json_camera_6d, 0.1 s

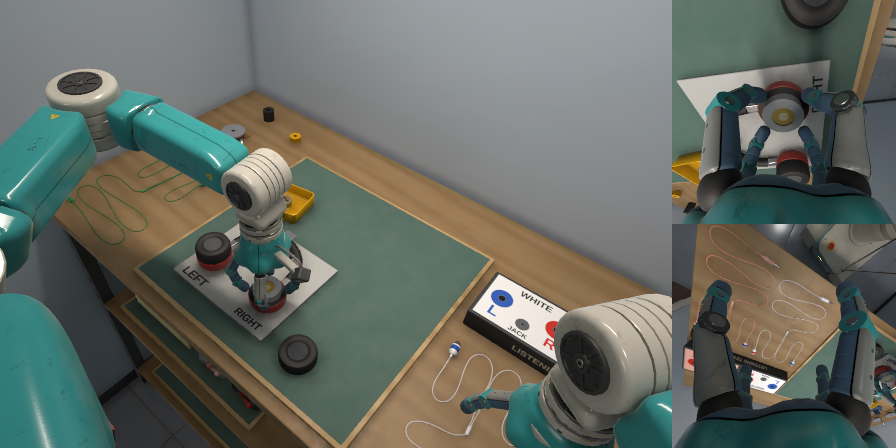R 184 237 458, -5 71 70, -57 -59 57, 126, tips 0 -73 123, 72 0 123, 0 72 123, -72 0 123. L -111 99 748, -5 72 69, -3 69 -72, 54, tips 0 34 123, 33 0 124, 0 -33 123, -34 0 123. Base. Camera 1458, 5 -71 -70
{"right": {"position": [0.184, 0.237, 0.458], "rotation": [-0.819, 0.373, -0.436, -0.572, -0.592, 0.568], "gripper": 0.126, "thumb": [0.000, -0.073, 0.123], "index": [0.072, 0.000, 0.123], "middle": [0.000, 0.072, 0.123], "ring": [-0.072, 0.000, 0.123]}, "left": {"position": [-0.111, 0.099, 0.748], "rotation": [0.998, 0.055, 0.008, -0.032, 0.694, -0.719], "gripper": 0.054, "thumb": [0.000, 0.034, 0.123], "index": [0.033, 0.000, 0.124], "middle": [0.000, -0.033, 0.123], "ring": [-0.034, 0.000, 0.123]}, "base": [0.000, 0.000, 0.000]}

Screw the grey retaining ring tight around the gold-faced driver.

{"right": {"position": [0.184, 0.237, 0.459], "rotation": [-0.819, 0.374, -0.435, -0.572, -0.592, 0.568], "gripper": 0.126, "thumb": [0.000, -0.073, 0.123], "index": [0.072, 0.000, 0.123], "middle": [0.000, 0.072, 0.123], "ring": [-0.072, 0.000, 0.123]}, "left": {"position": [-0.111, 0.100, 0.749], "rotation": [0.922, -0.237, 0.307, 0.385, 0.660, -0.646], "gripper": 0.053, "thumb": [0.000, 0.033, 0.123], "index": [0.033, 0.000, 0.124], "middle": [0.000, -0.033, 0.123], "ring": [-0.034, 0.000, 0.124]}, "base": [0.000, 0.000, 0.000]}
